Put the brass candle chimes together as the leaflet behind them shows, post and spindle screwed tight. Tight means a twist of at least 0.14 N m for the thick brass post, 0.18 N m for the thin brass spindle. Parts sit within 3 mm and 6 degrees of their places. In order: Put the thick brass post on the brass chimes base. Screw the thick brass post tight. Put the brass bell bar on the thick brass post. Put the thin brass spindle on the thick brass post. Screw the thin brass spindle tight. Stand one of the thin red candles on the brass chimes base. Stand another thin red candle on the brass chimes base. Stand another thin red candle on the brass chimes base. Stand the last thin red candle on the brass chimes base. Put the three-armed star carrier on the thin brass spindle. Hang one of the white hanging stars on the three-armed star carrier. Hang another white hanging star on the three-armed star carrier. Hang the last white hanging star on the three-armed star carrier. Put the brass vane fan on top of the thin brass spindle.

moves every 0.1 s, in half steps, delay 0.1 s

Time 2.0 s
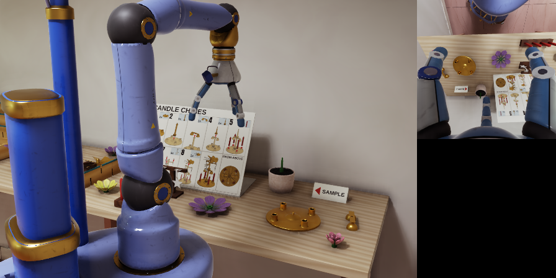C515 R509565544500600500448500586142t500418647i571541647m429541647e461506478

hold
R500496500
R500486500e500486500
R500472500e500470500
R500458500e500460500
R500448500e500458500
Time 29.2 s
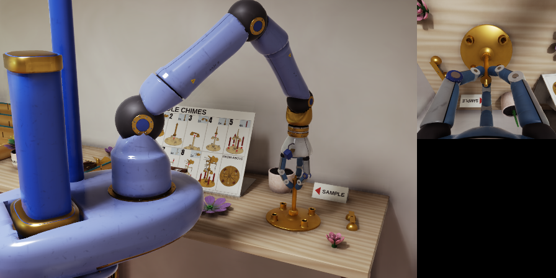C515 R564620563500600499465501594007t500488646i510506646m490506646e519502524

R498498499499606498500
R498500499500606500500
R498500499498608501500
R498498499498608501500
R498498499500606500500
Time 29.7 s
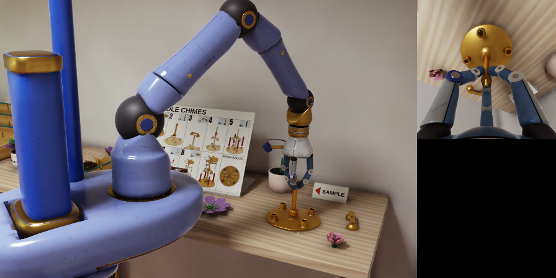C515 R565620563500600499560501580007t500488646i510506646m490506646e515501532

R498500499500606500500
R498500499498608501500
R496498501498608499500
R496498501498606499500
R496500499500606500500
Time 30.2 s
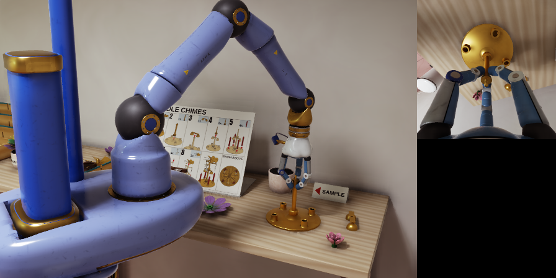C515 R565620563500600499600500492008t500488646i510506647m490507646e510502540

R498500499500606500500
R496500501498606501500
R496500501498606499500
R498500501499606498500
R498500501500606500500
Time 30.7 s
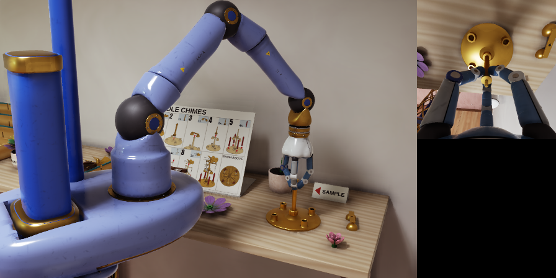C515 R564620563500600499547500411007t500488646i511506647m491507646e505503547

R498500501498606501500t500510495m511490492
R498500501498608501500
R498500501498606499500
R498500501499606498500
R498500501500600500500
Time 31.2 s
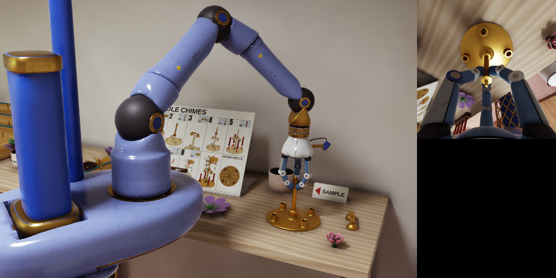C515 R564620563500600499451499413007t500488646i511506647m490506646e501507555

R498500501500562500500
R498500501498522501500i485493492m511491493
hold
hold
R498500501500498500500t500508496i489495494m508493495
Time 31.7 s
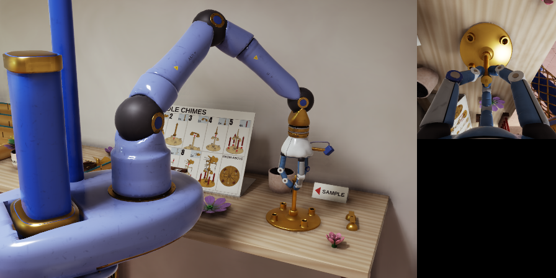C515 R564620563500600499421500438008t500488646i511506647m491506646e499508558

Rt500503499i496498498m503498498
Rt500499500i501500500m499500500
Rt500499500i501501500m499501500
Rt500498500i501501500m498501500
R499500498t500498500i501501500m498501500
Rt500496500i503502500m496502500
hold
Rt500498500
Ri501501500
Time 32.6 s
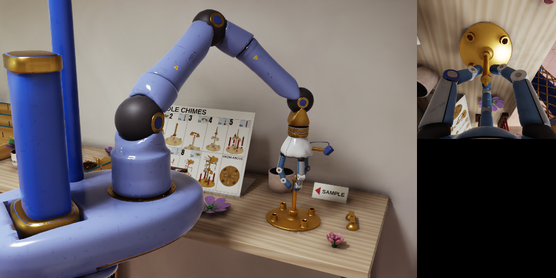C515 R564620563500600499422499438018t500482647i515508647m486508646e499508557

R500500500500492500500m498501501
R500500500500456500500
R500498500500416500500
R500498500502396501500
R500500500502394501500
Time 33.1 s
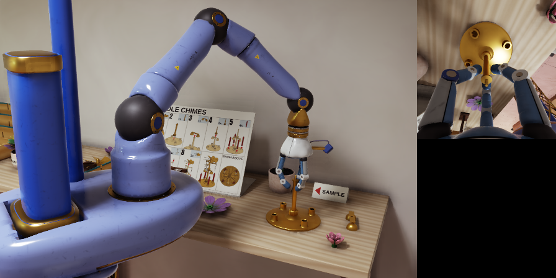C515 R564620563500600499455499411020t500482647i516509647m484509647e502506553

R502498499502394499500
R500498500500394500500
R500500500500394500500
R500500500501394502500
R500498500501394502500
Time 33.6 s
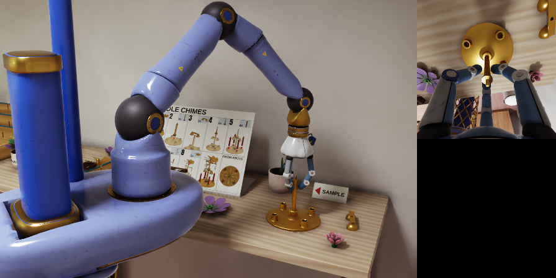C515 R564620563500600499551499414020t500482647i516509647m484509647e506503545

R500498500502392501500
R500500500502392501500
R500500500500394500500
R500500500500394500500
R500500500501394502500
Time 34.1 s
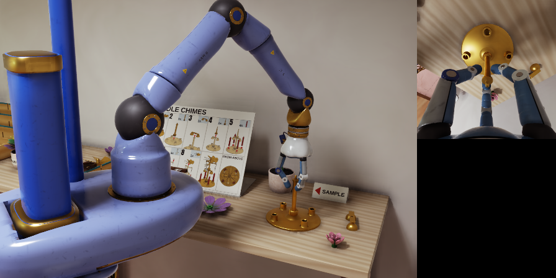C515 R564620563500600499600500497020t500482647i516509647m484509647e511501538

R501498498501394502500
R500498500501394502500
R500500500500394500500
R500500500502394499500
R500500500501394502500
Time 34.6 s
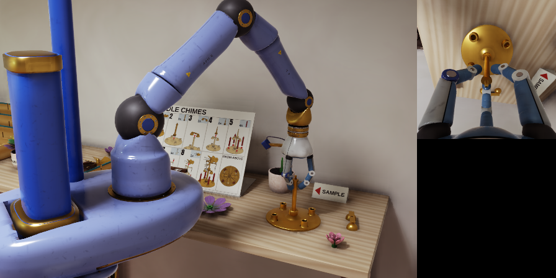C515 R564620563500600499556501583020t500482647i516509647m484509647e516501529

R500500500501394502500
R500500500501392502500
R499500498500392500500
R500500500500394500500
R500498500501394502500
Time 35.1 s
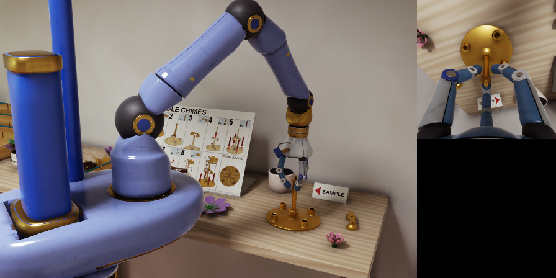C515 R564620563500600499459501591020t500482647i516509647m484509647e520503522

R500498500501394502500
R499500498501394502500
R500500500500394500500
R500500500502392499500
R500500500502392501500
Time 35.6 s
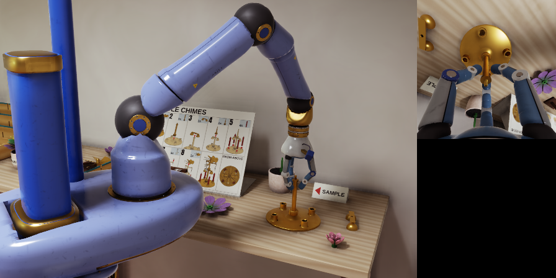C515 R564620563500600499401500515020t500482647i516509647m484509647e525506513

R500500500501400502500
R500500500500438500500
hold
R498500501500498500500
hold
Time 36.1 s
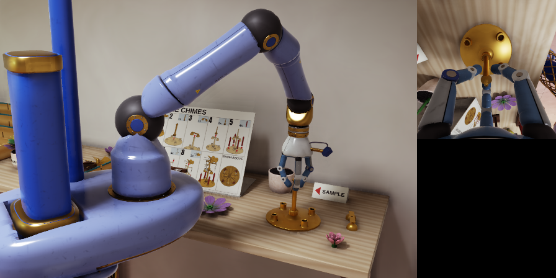C515 R564620563500600500409500458020t500482647i516509647m484509647e527508510

R500500500
hold
Rt500503500i496498500m503498500
Rt500505500i494497500m505497500
Rt500505500
Rt500505500i494497500m505497500
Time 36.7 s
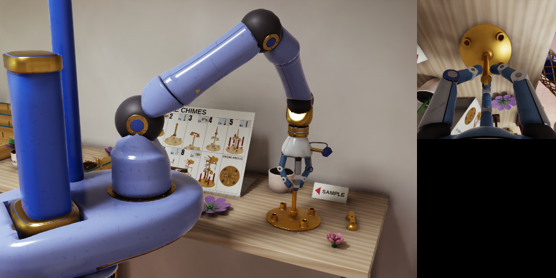C515 R564620563500600499409500458013t500485647i512507647m487508647e527508510

Rt500501499i498499499m505497499
Rt500502499i497499498m502499499
Rt500506497i492496495m506496496
Rt500510496i487493493m510494494
Rt500509496i488493494
Ri489493494
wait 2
R500498500500544500500
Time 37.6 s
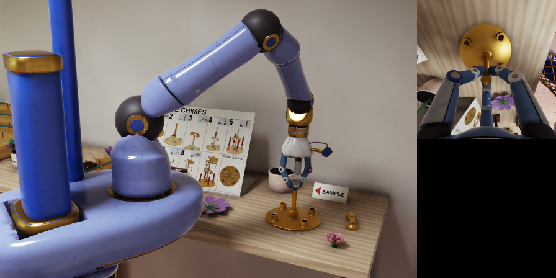C515 R564620563500600499409500458008t500487647i510506647m490506647e527508510

R500498500500590500500
R500500500499606498500
R499500498499606498500t500510495i487493492m511493493
R499498498500606500500t500511494i485492491m512492492
R499498498500606500500m513491491
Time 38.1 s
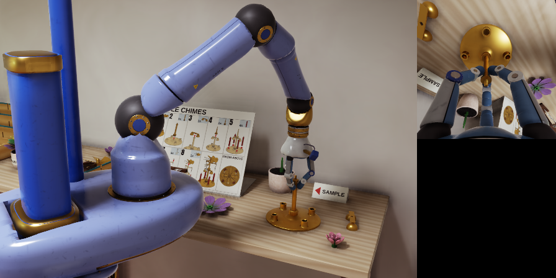C515 R564620563500600500408500539008t500487647i510505647m490506647e523504517

R500498500498606499500
R498498499498606501500
R498498499500608500500m513491492
R499498498499608498500
R498498499498606499500
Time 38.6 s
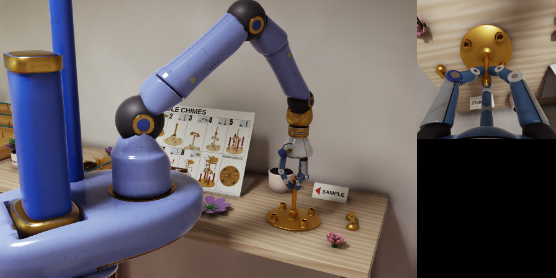C515 R564620563500600500483500599007t500488646i510505647m490506646e518502525

R498498499498606501500
R498500499500606500500
R498500499500608500500
R498498499500608500500
R498498499498606501500
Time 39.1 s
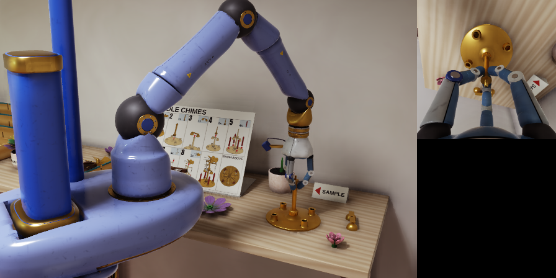C515 R565621563500600500574501567007t500488646i510506647m490507647e514501533

R498500499498606499500
R498500499498606499500t500510495m513489491
R496498499500608500500
R496500499500608500500
R496500499498606501500
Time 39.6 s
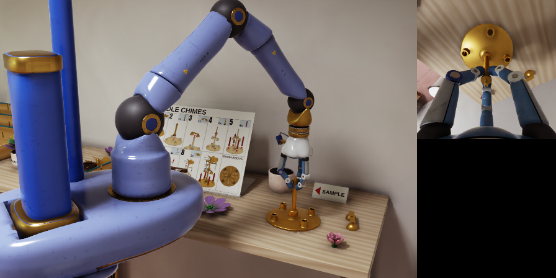C515 R565620563500600500596500473007t500488646i510506647m490506646e509502541

R496500501498606501500
R496500501500606500500
R496500501499606498500
R496500501498608501500
R496500501498606501500
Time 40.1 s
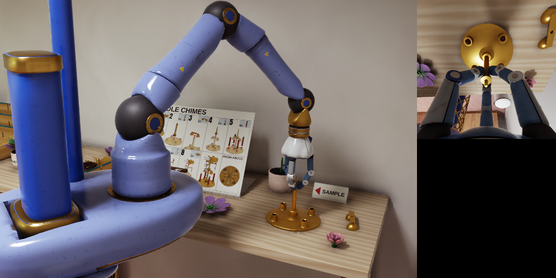C515 R565621562500600500529500404007t500488646i510505647m490506646e505504549

R496500501498606501500
R496500501498606501500
R498500501500606500500
R498500501499598498500i484493491m512490492
R498500501498562501500
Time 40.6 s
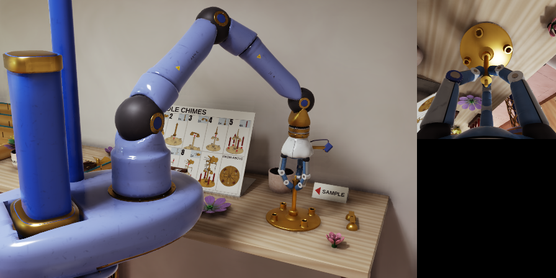C515 R564620562500600500436500423007t500487646i510505647m491506646e500508556

hold
R498500501500504500500
hold
Rt500510496i485494492m510491493
Rt500508497i488495494m508493495
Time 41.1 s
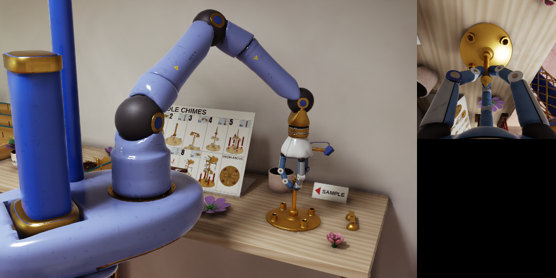C515 R564620563500600500422500437009t500487647i511505647m490506647e500508557

Rt500503499i496498498m503497498
Rt500500499i501500500m500501500
Rt500499500i501501500m499501500
Rt500498500i501501500m498501500
Rt500498500i501501500m498501500
Rt500494499i505504499m494503500
Rt500493500i508506499m493504500
Rt500495500i506504499
Rm496502500
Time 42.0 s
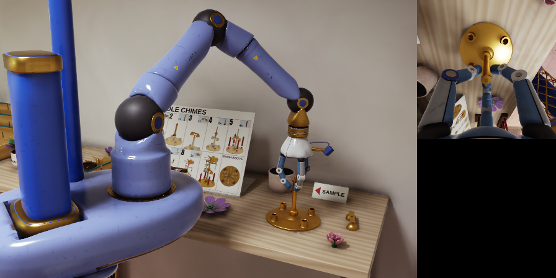C515 R564621563500600500423500437023t500479647i518510646m484510646e499508557

R500498500500492500500
R500496500500456500500
R500494500500418500500
R500492500500400500500i499500500
R499490498500398500500
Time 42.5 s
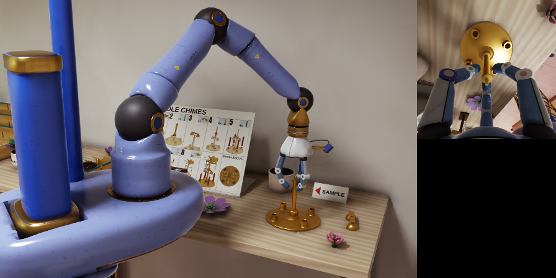C515 R564620563500600499455499411028t500478647i520511646m481511647e501505553

R500490500501398502500
R500492500501398502500
R502492499502396499500
R499492498502398499500
R500490500501398502500
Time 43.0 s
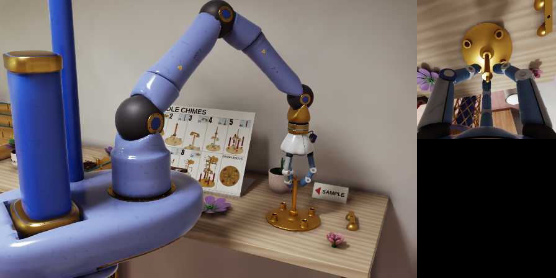C515 R564618563501600500548499412027t500478647i519511646m481511647e505501545

R500492500501404502500
R502496499500440500500
R500498500500480500500
hold
hold
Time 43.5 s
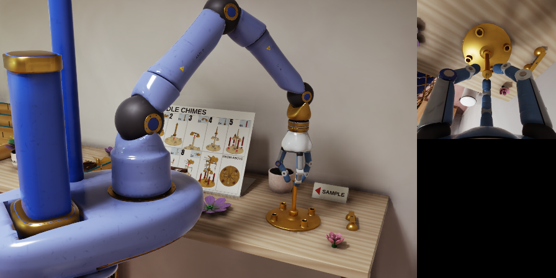C515 R564616563500600499587499451027t500478647i519511646m481511647e507500541

hold
R502500499500500500500t500505500i496498500m504497500
hold
R502500499t500505500i496498500
Rt500505500i496498500m504497500
Rt500505500i496498500m504498500
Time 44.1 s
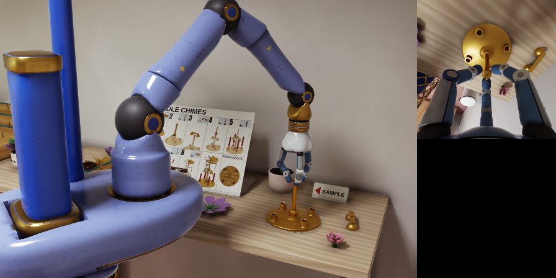C515 R565616563500600499587500451018t500483647i515509646m485509647e507500541

Rt500500499i496497500m505498500
Rt500504498i496497498m505497498
Rt500511494i488492492m513492492
Rt500519491i480489487m521488486
Rt500520489i478488485m522488484
Rt500519490i479488486
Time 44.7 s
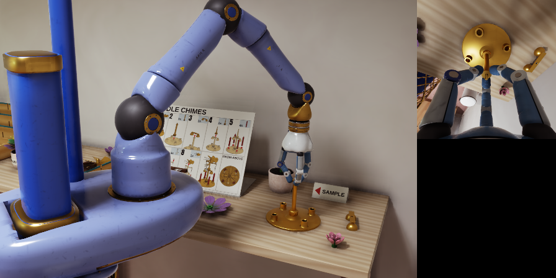C515 R565617563500600499587500451013t500486646i513508646m487507646e507500541

Rt500518490
hold
Rm521488486
R500496500500508500500
R500496500500524500500
R500498500500538500500
R502498499500548500500
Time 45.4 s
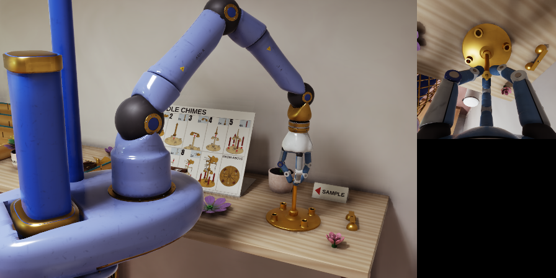C515 R564617563500600499581500441012t500486646i513507646m488507646e506500543

R502496499500546500500
R500496500499540498500
R500498500499534498500
R500498500500528500500
R502496499500526500500
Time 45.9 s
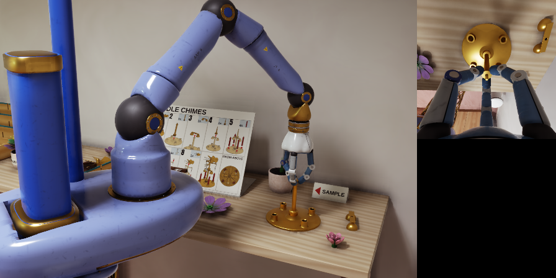C515 R564617563500600499553499415012t500486646i513507646m488507646e505501545

R502496499500526500500
R500498500500526500500
R500498500499526498500
R500496500499526498500
R502496499500526500500i478490486m519485486
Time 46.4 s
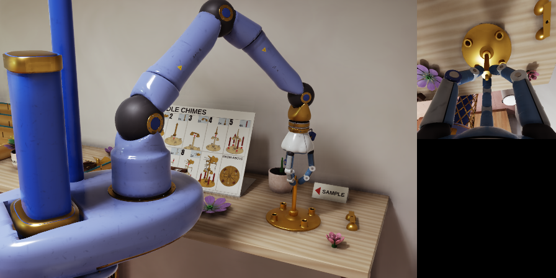C515 R564617563501600499531499405012t500486646i514506646m489509646e503502547

R502498499500526500500t500515492i480492488m516486488
R502496499500528500500t500517491i478492486m517485486
R502496499500528500500i477491486m518484486
R502498499500526500500
R500496500500522500500i476492486m518483486
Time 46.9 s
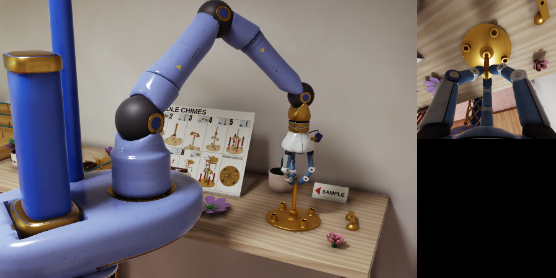C515 R565617563500600499506499400012t500486646i514505646m489509646e503503549

R500496500500516500500
R502496499500512500500
R502496499500510500500i475494485m517482486
R502496499499510498500
R500496500499510498500
